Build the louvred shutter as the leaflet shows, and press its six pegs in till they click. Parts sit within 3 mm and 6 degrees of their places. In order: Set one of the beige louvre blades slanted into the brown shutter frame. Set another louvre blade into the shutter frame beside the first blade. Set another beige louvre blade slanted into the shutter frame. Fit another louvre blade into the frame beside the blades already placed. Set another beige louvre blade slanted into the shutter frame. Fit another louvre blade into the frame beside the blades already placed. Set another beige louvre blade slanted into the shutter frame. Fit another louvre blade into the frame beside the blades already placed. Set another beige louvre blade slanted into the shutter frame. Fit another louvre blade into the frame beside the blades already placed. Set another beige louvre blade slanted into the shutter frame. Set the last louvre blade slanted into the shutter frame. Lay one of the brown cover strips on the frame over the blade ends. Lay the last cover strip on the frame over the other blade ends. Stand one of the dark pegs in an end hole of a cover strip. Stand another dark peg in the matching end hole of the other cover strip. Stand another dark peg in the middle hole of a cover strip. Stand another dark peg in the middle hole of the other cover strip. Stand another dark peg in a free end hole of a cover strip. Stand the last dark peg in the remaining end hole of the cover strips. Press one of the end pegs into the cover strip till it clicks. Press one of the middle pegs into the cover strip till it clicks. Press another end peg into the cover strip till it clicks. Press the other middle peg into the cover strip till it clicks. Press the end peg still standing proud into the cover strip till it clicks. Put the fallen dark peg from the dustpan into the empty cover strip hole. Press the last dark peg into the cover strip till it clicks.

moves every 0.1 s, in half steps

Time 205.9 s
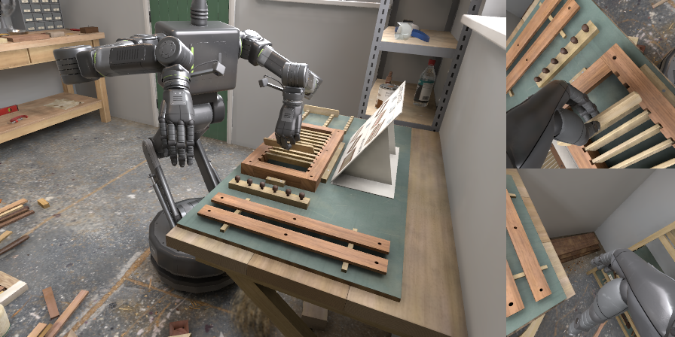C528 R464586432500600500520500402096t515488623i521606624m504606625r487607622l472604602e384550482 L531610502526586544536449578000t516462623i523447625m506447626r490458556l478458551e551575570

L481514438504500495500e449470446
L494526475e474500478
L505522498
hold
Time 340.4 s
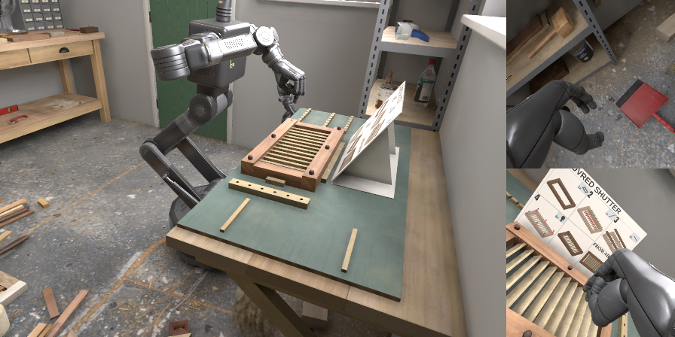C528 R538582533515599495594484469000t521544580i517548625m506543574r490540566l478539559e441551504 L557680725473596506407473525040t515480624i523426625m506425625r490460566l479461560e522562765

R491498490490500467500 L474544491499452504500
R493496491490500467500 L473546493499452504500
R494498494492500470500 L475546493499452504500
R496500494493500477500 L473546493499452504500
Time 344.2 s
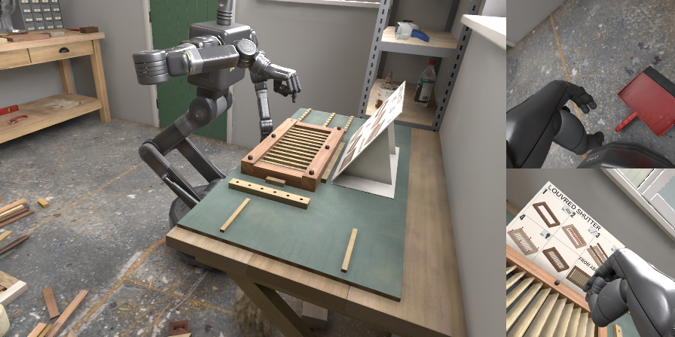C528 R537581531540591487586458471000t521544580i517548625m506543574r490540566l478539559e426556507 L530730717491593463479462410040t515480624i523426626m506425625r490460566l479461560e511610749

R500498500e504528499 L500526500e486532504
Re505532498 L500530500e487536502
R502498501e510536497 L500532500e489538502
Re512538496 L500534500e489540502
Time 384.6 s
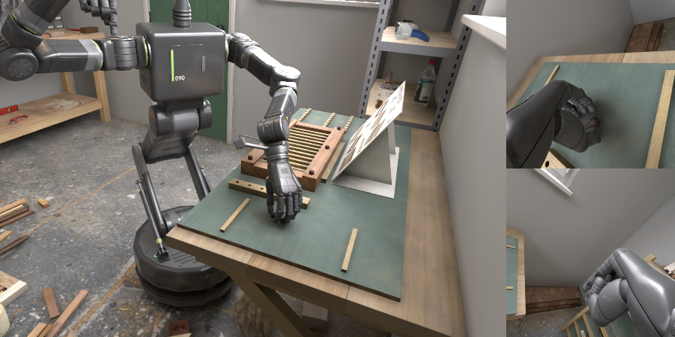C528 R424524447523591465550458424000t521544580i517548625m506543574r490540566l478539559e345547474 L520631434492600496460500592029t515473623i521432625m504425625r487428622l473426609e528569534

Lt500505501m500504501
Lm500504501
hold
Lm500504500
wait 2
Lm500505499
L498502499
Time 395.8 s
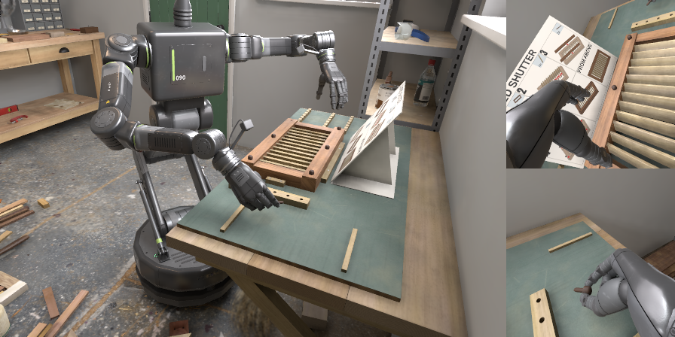C528 R519620434564573525536500407004t515532625i516558626m507544567r490541560l478541554e405592472 L571589557499600500463500593096t515513623i521395624m504394625r488394622l472396602e549555654

R499474496
hold
hold
hold
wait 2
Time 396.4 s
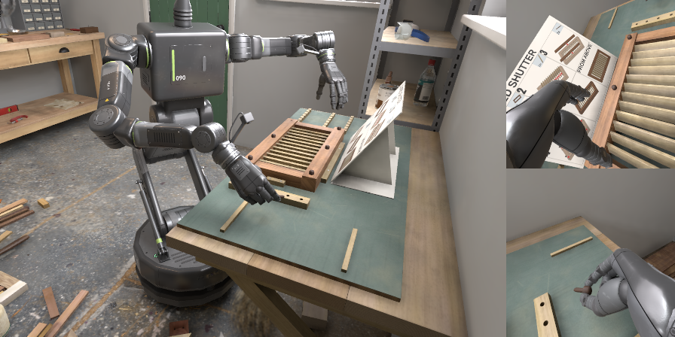C528 R519616434564573525536500407004t515532625i516558626m507544568r490541560l479540555e405591471 L571589557499600500463500593096t515513623i521395624m504394625r488394622l472396602e549555654

hold
R501502498
Rt502506499
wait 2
R499488504495498507500
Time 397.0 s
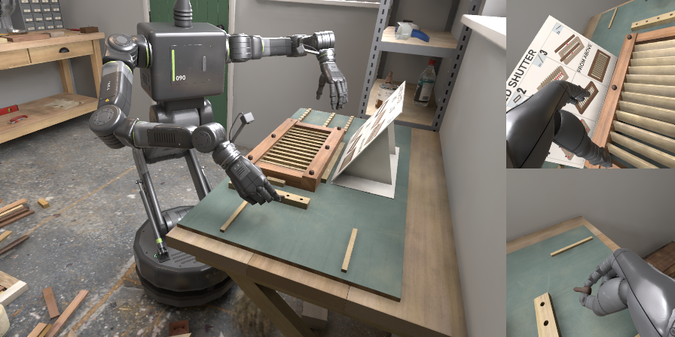C528 R519616434564573525536500407004t516531625i516558626m507544568r490541560l479540555e405591471 L571589557499600500463500593096t515513623i521395624m504394625r488394622l472396602e549555654

R498474512490494516500
R498472518483492524500
R498482525481490530500
R499492527480490533500
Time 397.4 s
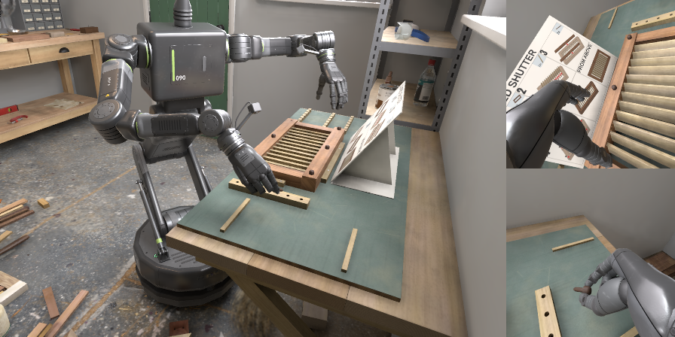C528 R518612438550584519541497409004t516531625i516558626m507544568r490541560l479540555e407586469 L571589557499600500463500593096t515513623i521395624m504394625r488394622l472396602e549555654

R499496527480490533500
R499498527479490531500
R498498529479488531500
R498498529478488533500
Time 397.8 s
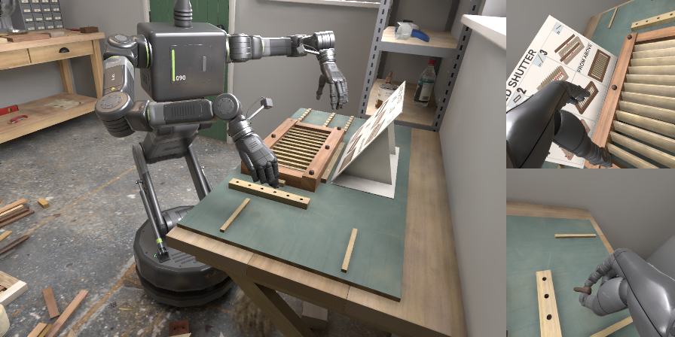C528 R517612444529595508549493413004t516531625i516558626m507544568r490541560l479540555e412580468 L571589557499600500463500593096t515513623i521395624m504394625r488394622l472396602e549555654

R498498529478490533500
R500500530480490533500
R498502529480490533500
R498502529481490531500
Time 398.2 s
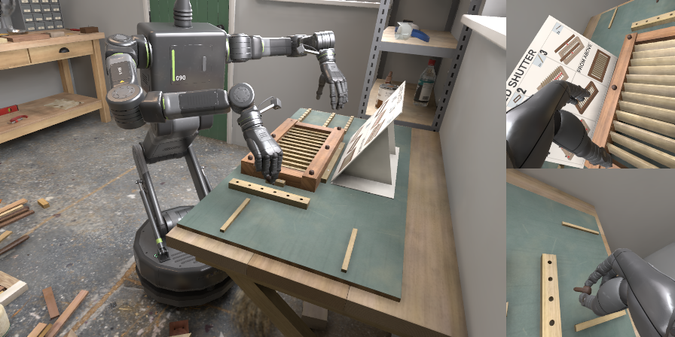C528 R516612450505600494557493418004t516531625i516558626m507544568r490541560l479540555e420574469 L571589557499600500463500593096t515513623i521395624m504394625r488394622l472396602e549555654

R498500529479488531500
R498500529478488533500e548466514
R498502529478490533500e549462517
R498504529480490533500
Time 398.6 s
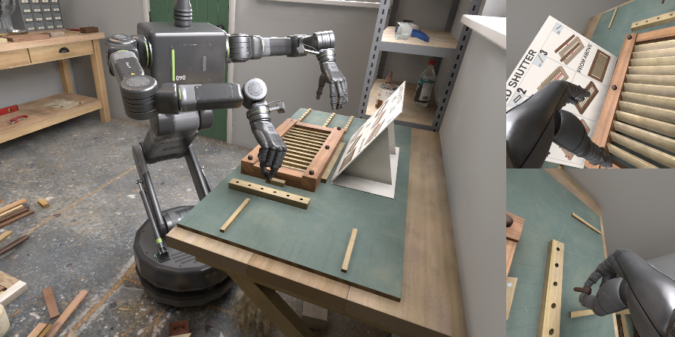C528 R515612456483596478564494424004t516531625i516558626m507544568r490541560l479540555e428568471 L571589557499600500463500593096t515513623i521395624m504394625r488394622l472396602e549555654

R498506529481490531500
R498512529481490531500
R497520527479490529500t499507498
R498532518486492523500
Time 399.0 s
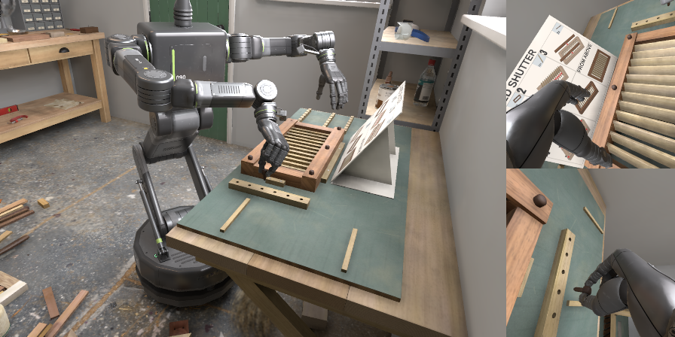C528 R514614462465586463571499429004t516531625i516558626m507544568r490541560l479540555e436565475 L571589557499600500463500593096t515513623i521395624m504394625r488394622l472396602e549555654

R499536510494496513500
R499526502
hold
R499502497
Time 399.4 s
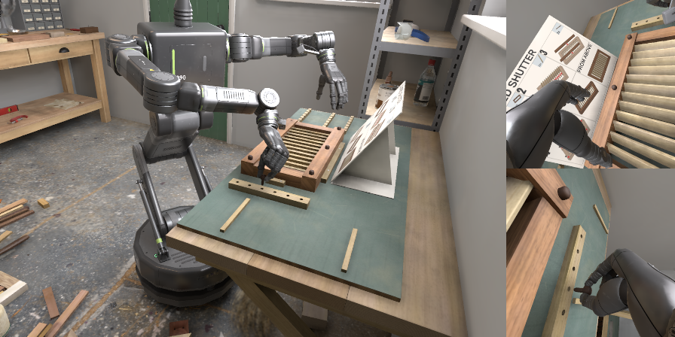C528 R514618463460583460572500430004t515531625i516558626m507544568r490541560l479540555e439566477 L571589557499600500463500593096t515513623i521395624m504394625r488394622l472396602e549555654

hold
hold
R501508498t501506499
R500514500498500499500
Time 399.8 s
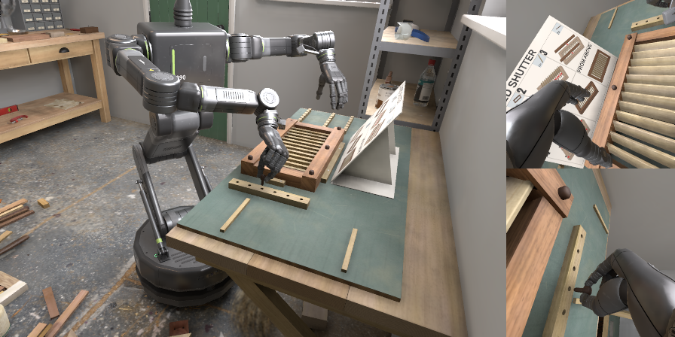C528 R513619463461583460572500430004t515531625i516558626m507544568r490541560l479540555e439567477 L571589557499600500463500593096t515513623i521395624m504394625r488394622l472396602e549555654

R500516500e510498508
R500512500500500500500
R499508497
R499510497
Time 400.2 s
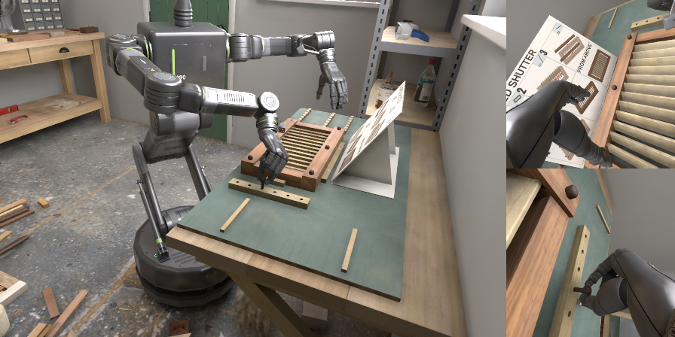C528 R514621464461582459572500430004t515531625i516558626m507544568r490541560l479540555e439567478 L571589557499600500463500593096t515513623i521395624m504394625r488394622l472396602e549555654

R499510497
R498510499
R498510499
R499510497
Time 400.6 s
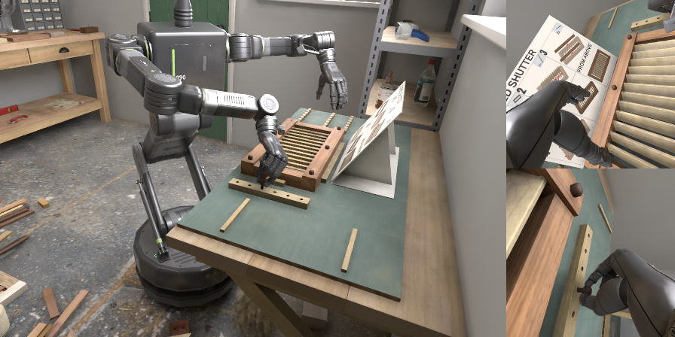C528 R513623464461582459572500430004t515531625i516558626m507544568r490541560l479540555e439568478 L571589557499600500463500593096t515513623i521395624m504394625r488394622l472396602e549555654

hold
hold
hold
Rt501503499i501497499
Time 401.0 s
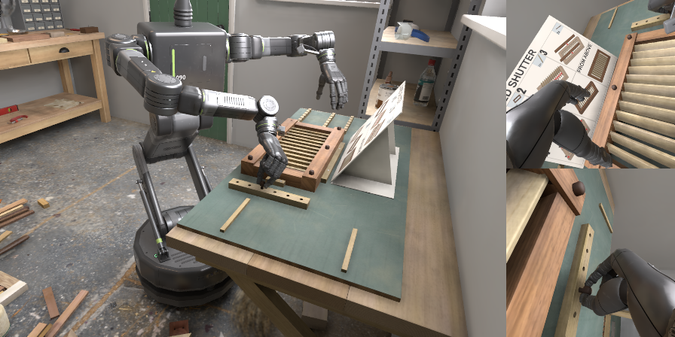C528 R513624464461582459572500430004t515531625i516558626m507544568r490541560l479540555e439568478 L571589557499600500463500593096t515513623i521395624m504394625r488394622l472396602e549555654

Rt500501500i500499500
Rt500499500i500501500
Rt500498500i500501500
Rt500498500i500502500
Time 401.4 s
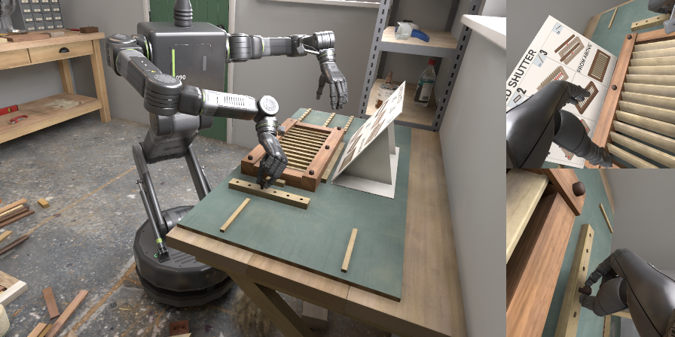C528 R513624464461582459572500430007t515530625i516559626m507544568r490541560l479540555e439568478 L571589557499600500463500593096t515513623i521395624m504394625r488394622l472396602e549555654

R499502497t500497500i499503500
Rt500493499i499510499m500500502r500500502l500500502
Ri499510499
Rt500497499m500500502
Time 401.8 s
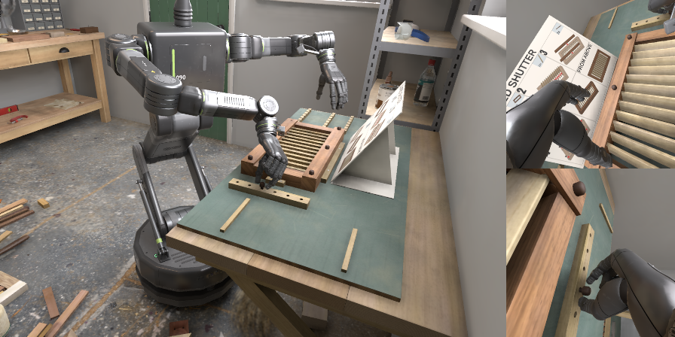C528 R513624464461582459572500430016t515524624i515567626m507544569r490541562l479540556e439568478 L571589557499600500463500593096t515513623i521395624m504394625r488394622l472396602e549555654

Ri500503500m500500502r500500502l500500502
Rt500501500m500500502
Rm500500502r499500502
Ri500499500m500500502l500500501
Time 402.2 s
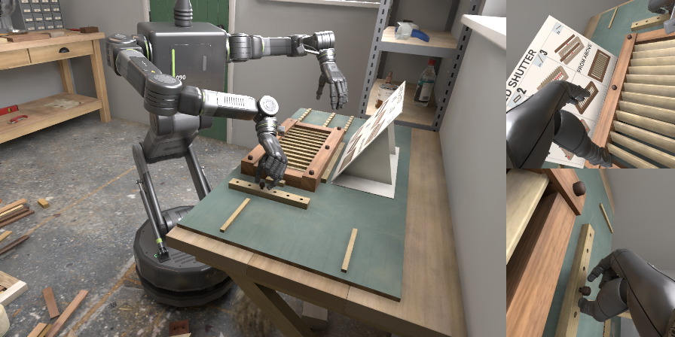C528 R513624464461582459572500430018t515524624i515570626m507544572r490541564l479540558e439568478 L571589557499600500463500593096t515513623i521395624m504394625r488394622l472396602e549555654

Rm500500502r500499501
Rr500499501l500499501
Rm500500502
Rr500500501
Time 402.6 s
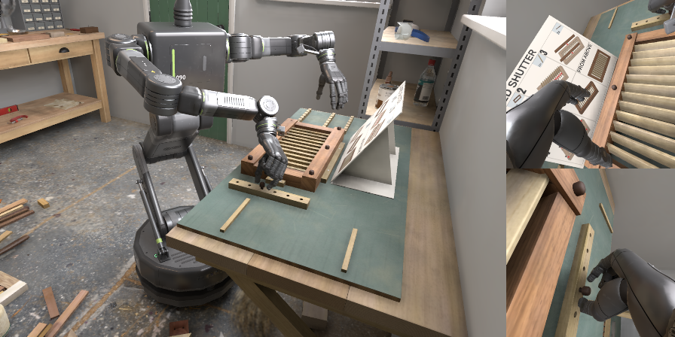C528 R513624464461582459572500430018t515524624i515569626m507544574r490540565l478539559e439568478 L571589557499600500463500593096t515513623i521395624m504394625r488394622l472396602e549555654

hold
R499492497l501500500
R499476497
R499464497501502498500
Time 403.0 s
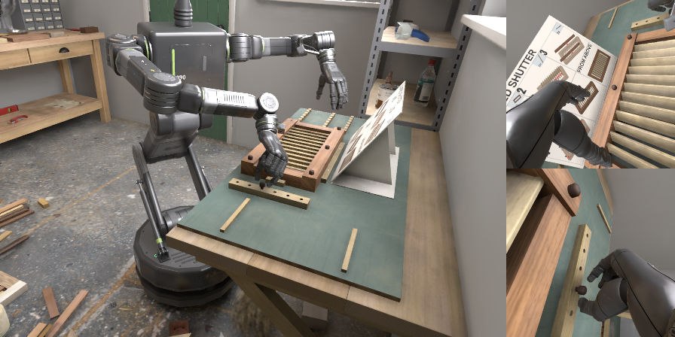C528 R513621464461583459572500430018t515524624i515569626m507544575r490540566l479539560e439567478 L571589557499600500463500593096t515513623i521395624m504394625r488394622l472396602e549555654

R499460496505508493500
R498466495508516488500
R498472495510522484500e504480499
R496478494510526482500e504480499
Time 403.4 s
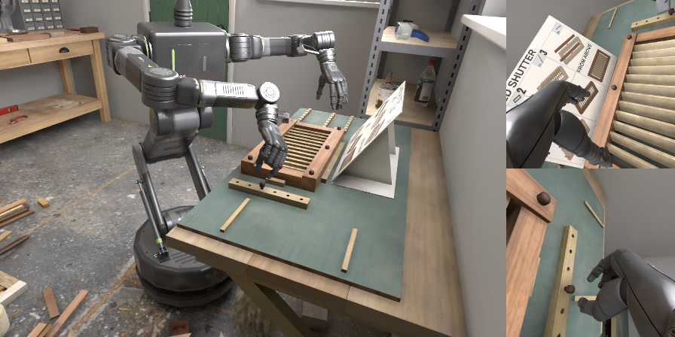C528 R513614464464588468563497422018t515524624i515569626m507544575r490540566l479539560e438563476 L571589557499600500463500593096t515513623i521395624m504394625r488394622l472396602e549555654

R496482492513528481500e503488499
R496486492513528481500
R496488492513528481500
R496488494513526481500
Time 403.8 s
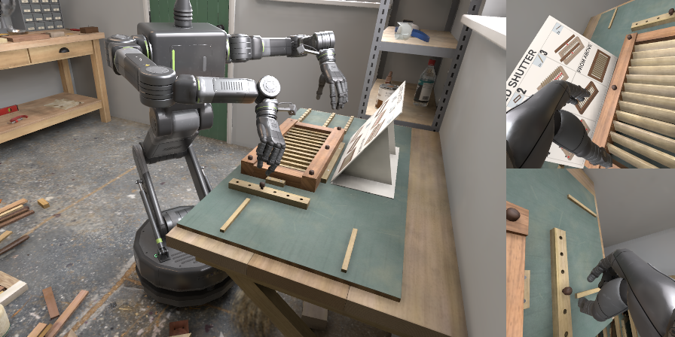C528 R513612464471594481548497412018t515524624i515569626m507544575r490540566l479539560e437562475 L571589557499600500463500593096t515513623i521395624m504394625r488394622l472396602e549555654

R496488494513526481500
R496490494510524482500e499488497
R496492494509522486500e499482497
R498494495506514489500
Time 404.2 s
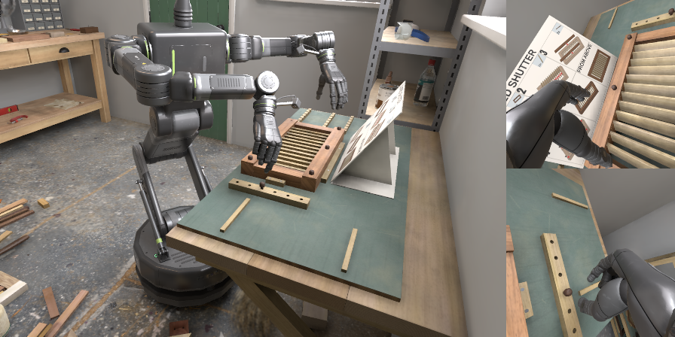C528 R512610463482598494530500405018t515524624i515569626m507544575r490540566l479539560e435560474 L571589557499600500463500593096t515513623i521395624m504394625r488394622l472396602e549555654

hold
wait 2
Rt500499500i500502500
Rt500492502i501511502m499501511
Rt500479502i501523501m498510531
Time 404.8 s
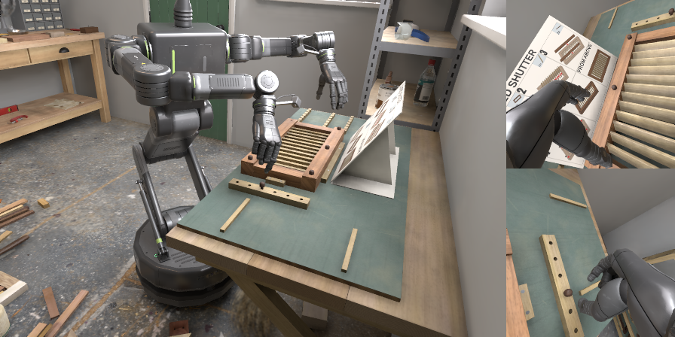C528 R513609463483598494529500404021t515522625i515573626m506543577r490540566l479539560e435560473 L571589557499600500463500593096t515513623i521395624m504394625r488394622l472396602e549555654

Rt500470499i505529499m498538546
Rt500473497i504523497m498554537
Ri507514497m502549518
Rm502529503
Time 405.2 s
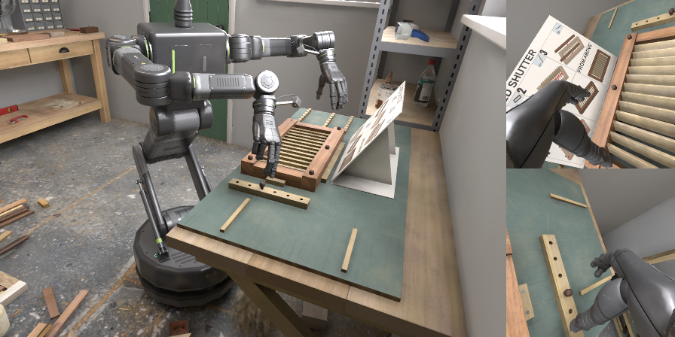C528 R513609463483598494529500404094t515490624i521603625m504594626r490540566l479539560e435560473 L571589557499600500463500593096t515513623i521395624m504394625r488394622l472396602e549555654

Rm502512500
hold
Rt500503501i500499501m500500499
R499502497t500510501i500490501m500494499
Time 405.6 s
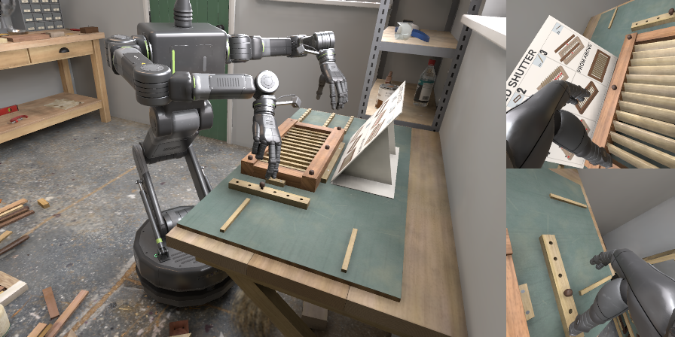C528 R513609463483598494529500404096t515489623i524606624m506605625r490540566l479539560e435560473 L571589557499600500463500593096t515513623i521395624m504394625r488394622l472396602e549555654

R499506497t500511501i500484501m500488500
R499508497t500512500m500487500
R499508497t500511500i500490500m500487501
R499508497t500512500i500489500m500488500
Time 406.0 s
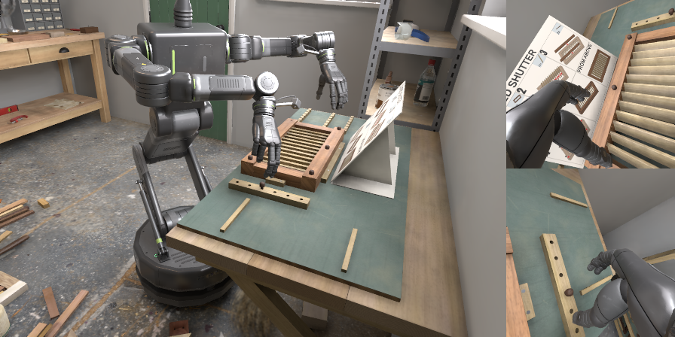C528 R512611463483598494529500404072t515503624i524589625m506591625r490540566l479539560e435561473 L571589557499600500463500593096t515513623i521395624m504394625r488394622l472396602e549555654

R499508497t500514500i500488500m500488500
R499508497t500513500i500488500m500488500
R499508497t500511500i500488500m500488500
R499508497t500509500i500495500m500493500
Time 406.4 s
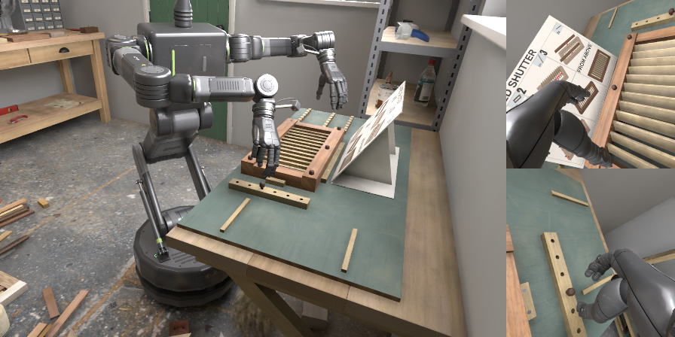C528 R512612463483598494529500404044t515517624i524576625m506577625r490540566l479539560e435562474 L571589557499600500463500593096t515513623i521395624m504394625r488394622l472396602e549555654

R501508498t500502500i500496500m500495500
R501508498t500503500m500497500
R500508500t501502499i500497499r500500499
R499508497t501505499i500496499m500497499r500500497l500500498
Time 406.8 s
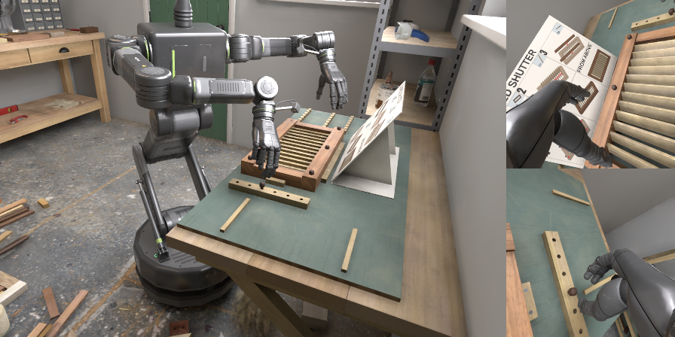C528 R512614463483598494529500404031t515524624i524570625m506570625r490540566l479539560e435562474 L571589557499600500463500593096t515513623i521395624m504394625r488394622l472396602e549555654

R499508497t500501500i500499500m500499500r500499500l501500500
R499508497t500504499i500498500m500498499r500500499l500500499
R499508497t500498501i500502501m500501501r500500502l500500501
R499508497m500501500
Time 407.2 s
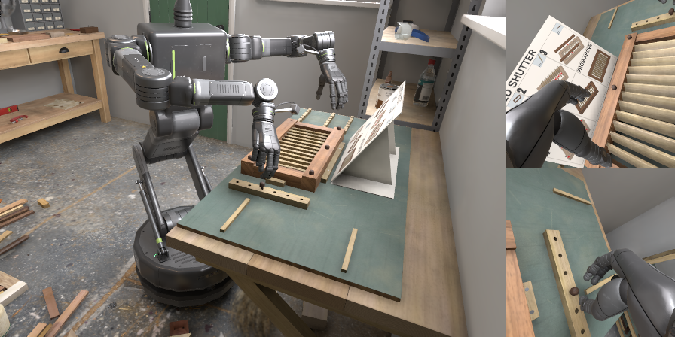C528 R512615463483598494529500404026t515527624i524568625m506568625r490540565l479539559e435563474 L571589557499600500463500593096t515513623i521395624m504394625r488394622l472396602e549555654

R499508497
R499508497
R499508497
R499508497
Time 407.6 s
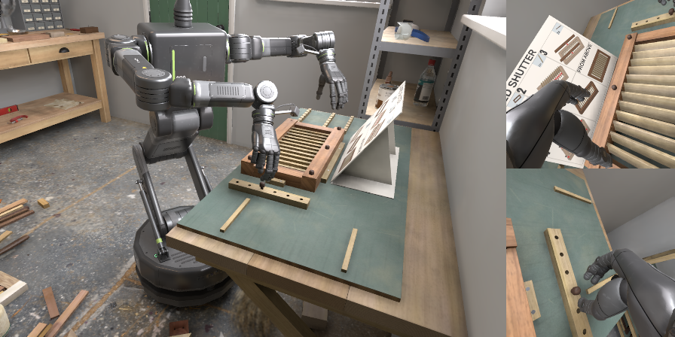C528 R512617463483598494529500404030t515524625i524569626m506570625r490540566l479539559e435564474 L571589557499600500463500593096t515513623i521395624m504394625r488394622l472396602e549555654

R499506497
R499506497
R501508498
hold
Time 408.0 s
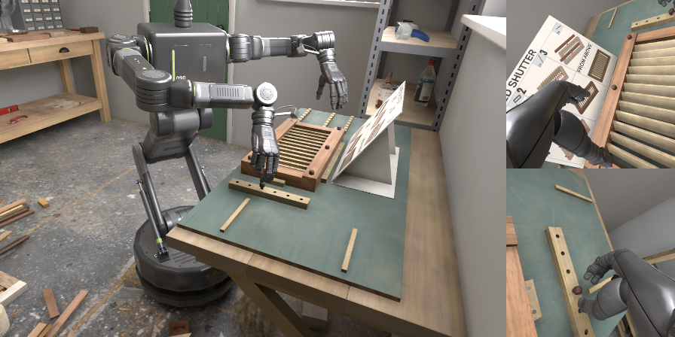C528 R512618464483598494529500404030t515524625i524569626m506570625r490540566l479539559e435565474 L571589557499600500463500593096t515513623i521395624m504394625r488394622l472396602e549555654

hold
R499500497
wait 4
R499514497502502501500t500505500i500495500m500497501
R499526497t500507500i500494500m500496501
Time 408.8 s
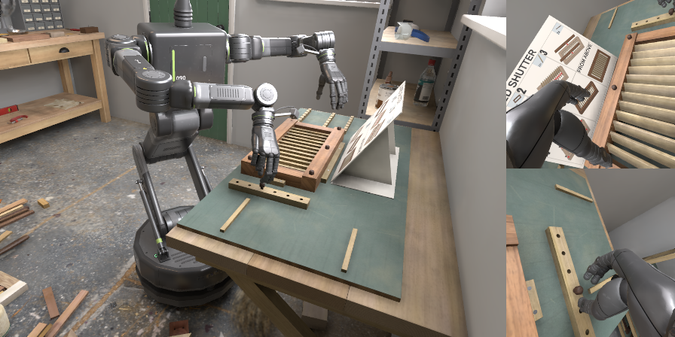C528 R512619464483598495529500404029t515525625i524568626m506569625r490540566l479539559e435565474 L571589557499600500463500593096t515513623i521395624m504394625r488394622l472396602e549555654

R501534498i500494500m500495500
R499530497t500506500i500493500m500494500
R499518497t500505500i500494500m500494500
Rt500505500i500493500m500494500
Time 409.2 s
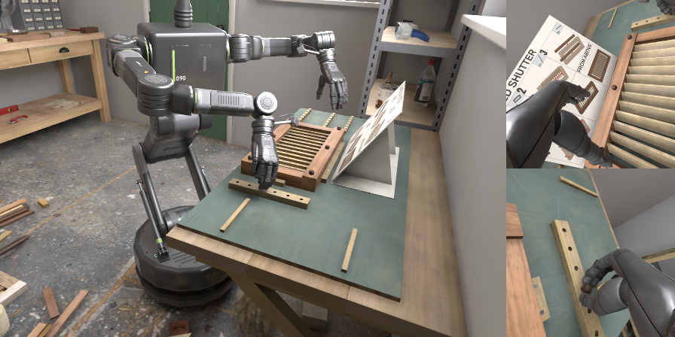C528 R512625464482598495528501404013t515533625i524560626m506562626r490540566l479539559e435568475 L571589557499600500463500593096t515513623i521395624m504394625r488394622l472396602e549555654

Rt500505499i500493499m500494499
Rt500501499i500498499m500494499
R499502497t500505499i499497499m500498499
Rt501510497i499495498m500498498r500500498l500500498
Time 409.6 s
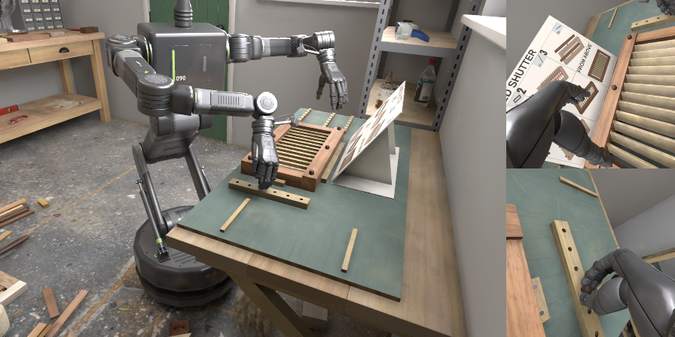C528 R512625463482598495528500404010t515533625i524557626m506558626r490540566l479539559e435568475 L571589557499600500463500593096t515513623i521395624m504394625r488394622l472396602e549555654

Ri499495499m500499499r500500497l501500497
Rt501508498m500498499r500500497
Rm500497499r500500497l501501497
Rr500500497
